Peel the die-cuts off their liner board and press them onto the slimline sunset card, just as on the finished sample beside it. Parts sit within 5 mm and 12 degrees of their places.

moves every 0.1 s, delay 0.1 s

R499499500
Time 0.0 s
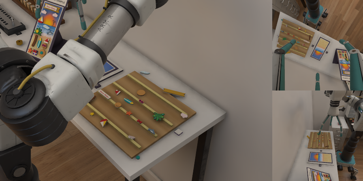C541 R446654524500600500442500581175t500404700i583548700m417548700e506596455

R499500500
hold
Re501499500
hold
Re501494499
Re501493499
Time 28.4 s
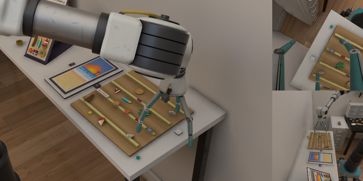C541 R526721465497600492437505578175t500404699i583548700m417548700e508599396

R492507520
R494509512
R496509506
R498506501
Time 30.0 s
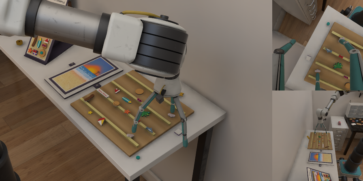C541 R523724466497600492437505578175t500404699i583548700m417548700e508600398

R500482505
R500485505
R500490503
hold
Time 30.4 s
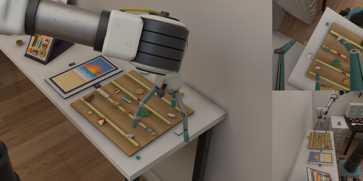C541 R523719468497600491437505578175t500404699i583548700m417548700e508598397

hold
hold
R501499507500494500500
R504500515500488499500
R510501532499475499500
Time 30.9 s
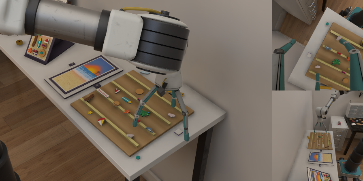C541 R523719468497600491435505576175t500404699i583548700m417548700e508598399

R516502546498464499500e501503553
R520503557497456500500
R521503560497454500500
R517502550498461500500
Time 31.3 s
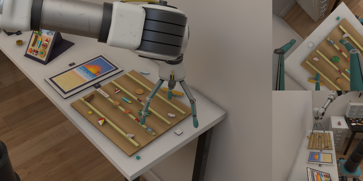C541 R529720482501599489411506546175t500404699i583548700m417548700e508600417

R511501536498471499500
R506499520499483499500
hold
R500499503
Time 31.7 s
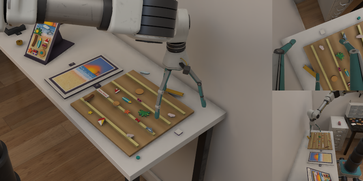C541 R533721494505599487402507516175t500404699i583548700m417548700e506601427

hold
hold
hold
R500503500
R502508499
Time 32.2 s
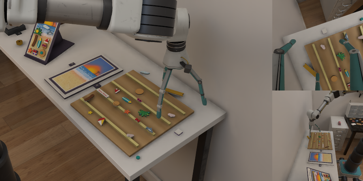C541 R534721494505599488401507515175t500404699i583548700m417548700e506602427

R502510499
R501509500
R500505500
hold
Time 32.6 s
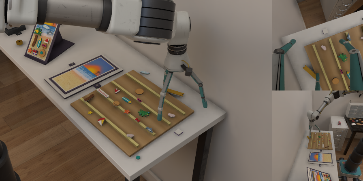C541 R535724494505599488401507515175t500404699i583548700m417548700e505604428

R500501500
R501500501
R503500502
R504499502
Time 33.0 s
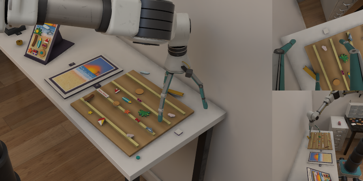C541 R535725494505599488401507515175t500404699i583548700m417548700e505604429

R504499502
R504499501
R505499501
R506500502
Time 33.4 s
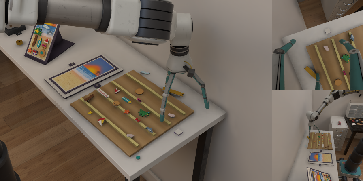C541 R537725495505599488401507515175t500404699i583548700m417548700e505605430

R507501502
R507503503
R507504503
R507503503
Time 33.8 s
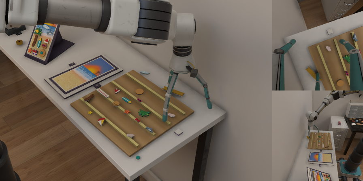C541 R540726495505599488401507515175t500404699i583548700m417548700e504606432

hold
hold
R498496499
R497492499e502494499
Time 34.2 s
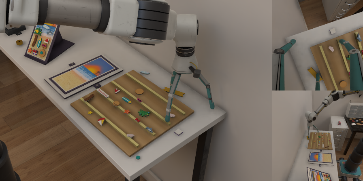C541 R541727496505599488401507515175t500404699i583548700m417549699e503607433

R497485499e504489497
R498480500
R498483500
hold
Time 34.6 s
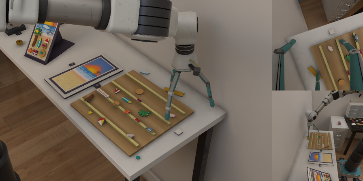C541 R541723496505599488401507515175t500404699i583548700m416548699e505603432

hold
hold
hold
R491497502
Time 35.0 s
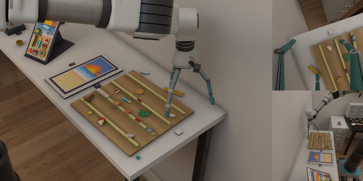C541 R541722496505599488401507515175t500404699i583548700m416548699e505603431

R482497505501500501500
R463497511502500501500
R447497516503500502500
R433498520503500502500e501497500
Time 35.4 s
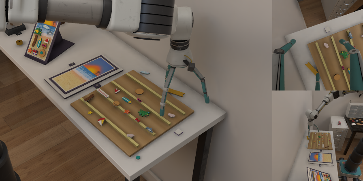C541 R532721498504599489401506515175t500404699i583548700m416548699e505602430

R427498522503500503500
R424498523503500503500
R423499523504501503500
R423498523504501503500
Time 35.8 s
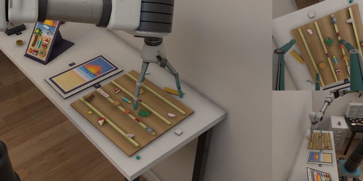C541 R509721506501600493401503515175t500404699i583548700m416548699e505602431

R422498523504500504500
R422498524504500504500e492509518
R423500524504500503500
R424501523504500503500
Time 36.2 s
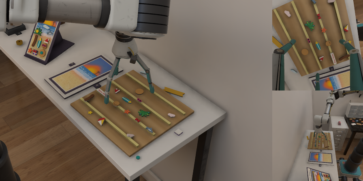C541 R484721514498600498401498516175t500404699i583548700m416548699e503605437

R428503521503500503500
R442504517
R458504513502500502500
R476503507
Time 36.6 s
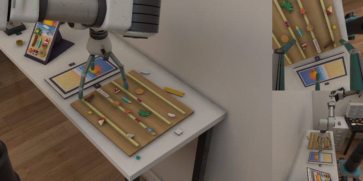C541 R464722520496600500401496516175t500404699i583548700m416548699e499610443

R488501504
hold
hold
hold
hold
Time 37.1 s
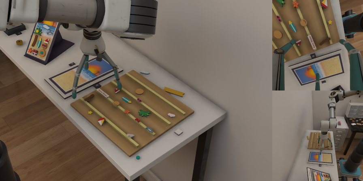C541 R462723521495600501401495516175t500404699i583548700m416548699e498611444

R500505500
R501509500
R501512500
R500510501
R499506501
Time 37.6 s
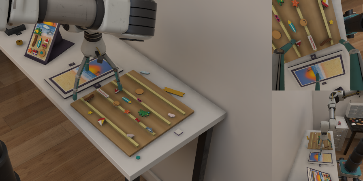C541 R462726521495600501401495516175t500404699i583548700m416548699e497613444

hold
R498501501
R497500502
R495499503
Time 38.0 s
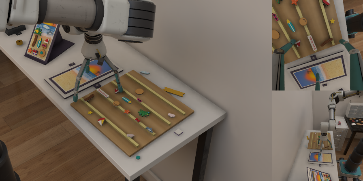C541 R462727521495600501401495516175t500404699i583548700m416548699e497614445

R494499504
R494499504
R494499504
R493499503
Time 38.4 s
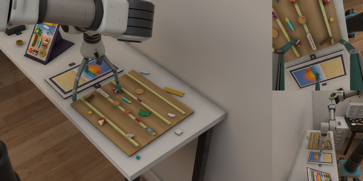C541 R461727522495600501401495516175t500404699i583548700m416548699e496614446

R492499503
hold
hold
R499496501e502495501
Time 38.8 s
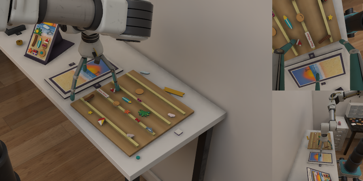C541 R459727523495600501401495516175t500404699i583548700m416548699e495614447

R500492500
R501485500
R500481499
R500483500
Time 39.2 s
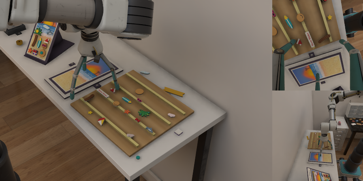C541 R459725523495600501401495516175t500404699i583548700m416548699e497612447

hold
hold
hold
hold
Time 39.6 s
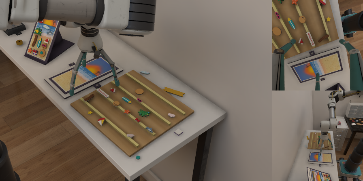C541 R459721523495600501401495516175t500404699i583548700m416548699e497610446

R497499492
R495499483
R492499464500501501500
R488499447
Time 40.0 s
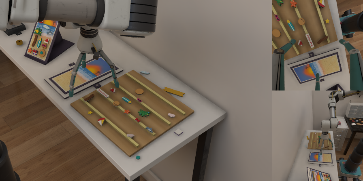C541 R459721519495600501401495516175t500404699i583548700m416548699e499610443

R486499433500501502500
R484498426
R484496425500500502500e514497439
R484494429500500502500
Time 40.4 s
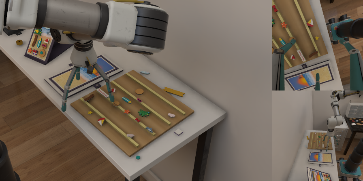C541 R454721496493600502402493517175t500404699i583548700m416548699e504611425

R487496443
R490500459
R493502477
R496502490
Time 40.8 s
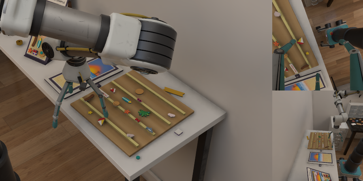C541 R451721481492600502402491517175t500404699i583548700m416548699e505611412

hold
hold
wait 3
R500506500
R501512500
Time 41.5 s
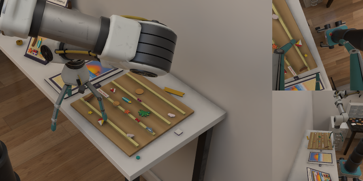C541 R451721480492600502402491517175t500404699i583548700m416548699e505611412

R501515500
R500513501
R500509501
R498504501
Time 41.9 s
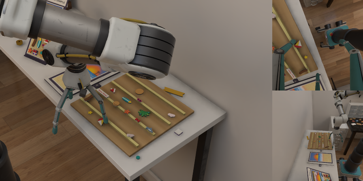C541 R451726480491600501402491517175t500404699i583548700m416548699e504614412

R498501501
R497500502
R496499503
R495499505
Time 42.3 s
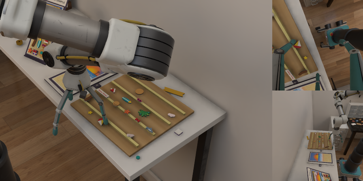C541 R451726480491600501402491517175t500404699i583548700m416548699e504614413

R495499505
R494499505
R493499506
R493499506
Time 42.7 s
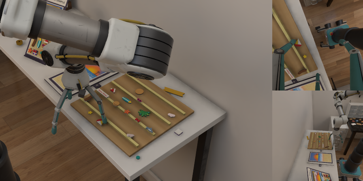C541 R450726482491600501402491517175t500404699i583548700m416548699e504615414

R492499506
R492499505
R491499505
R490499504
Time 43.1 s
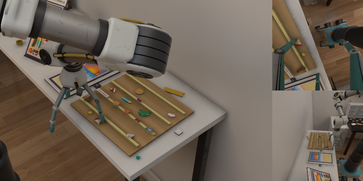C541 R448726484492600501402491517175t500404699i583548700m416548699e503616417

R490499504
R490499504
hold
hold
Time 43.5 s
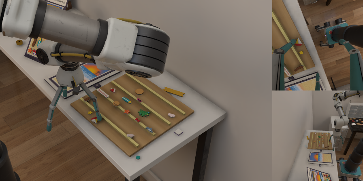C541 R445726485492600501402491517175t500404699i583548700m416548699e502617419

R499496500
R500492499
R501485499
R500481500
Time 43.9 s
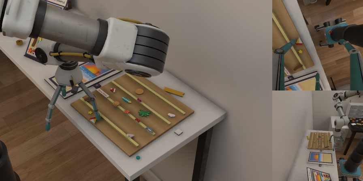C541 R445725485491600502402491517175t500404699i583548700m416548699e503616418

R500484500
hold
R499496500
hold
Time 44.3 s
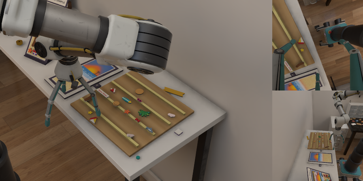C541 R445721485492600502402491517175t500404699i583548700m416548699e504614418

hold
R501498500500502500500t500504500i498499500m503498500
R503497500500505500500t500509500i493496500m507496500
R509497500499511500500t500513500i490494500m510494500e502495492
R514497500499515500500t500512500i490494500m510494500
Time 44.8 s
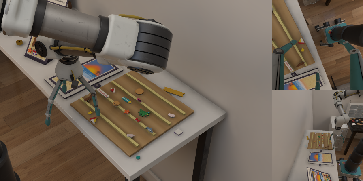C541 R446720485491600502402491520167t500411699i578545700m422545700e504614417

R518497501498519500500t500512500i490495500m510494500
R520498501498521499500t500512500i490495500m510494500
R521499501498521499500t500512500i491495500m510494500
R520499500498521499500t500512500i491494500m510494500
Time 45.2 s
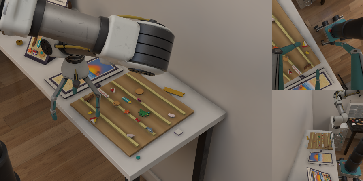C541 R452720485492600502408492539136t500427699i565538700m435537700e504613413

R521499500498522499500t500512500i491494500m510494500
R521499500498522499500t500512500i490494500m510494500
R521499501498522499500t500512500i490495500m510494500
R521499501499522500500t500512500i490494500m510494500
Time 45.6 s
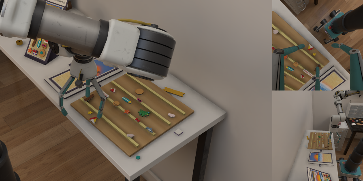C541 R459720485493600501420494560107t500443699i553531700m448530700e504613410

R521499501499522500500t500512500i490494500m510494500
R521499500499522499500t500512500i490494500m510494500
R521499500498521499500t500512500i490494500m510494500
R521499500498521499500t500512500i490494500m511494500e501497492
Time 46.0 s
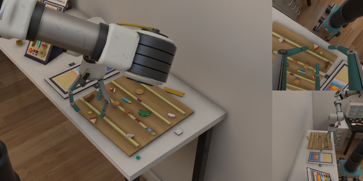C541 R466720485493600501437495578077t500458699i541524700m460523700e504613406

R521499501498521499500t500512500i489494500m511494500e501497493
R521499501499522499500t500512500i489494500m511494500e501497493
R520499501499522499500t500512500i489494500m511494500
R521499500499522500500t500511500i489494500m511494500
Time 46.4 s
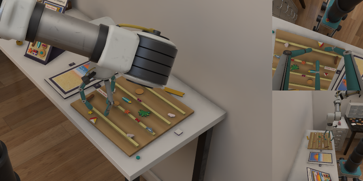C541 R473720485494600501457497590047t500474699i528516700m473515700e505613404

R521499500499522500500t500505500i489494500m510494500
R521499501499522499500t500504500i495497500m505497500
R521499501498522499500i495497500m504498500
R520499501498521499500t500505499i496497498m505497498
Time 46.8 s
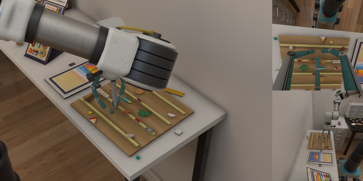C541 R481720485495600501481498598025t500482699i517510700m484509700e504613402

R521498501499521499500t500501500i498498500m501499500
R521499500499521499500
R521499500499522499500t500498501
R521499500499522499500
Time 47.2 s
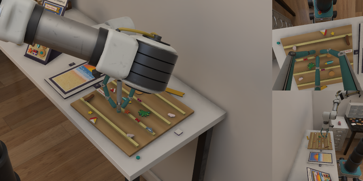C541 R488720485496600501504500600020t500484699i515508700m486508699e504613401

R521499500499522499500
R521499500499522499500
R521499500499522499500e501498498
R521498501499522499500
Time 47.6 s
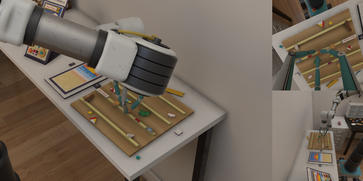C541 R495720485496600500528501596021t500483700i515508700m486508700e504614400

R521498501499522499500
R521499501499522499500
R520499500499522499500
R521499501500521499500
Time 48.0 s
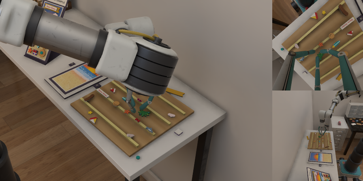C541 R502720485497600500551502586021t500483700i515508700m486508700e504614400

R521499501500521499500
R521499500500522499500
R520498500499522499500
R520499500499522499500
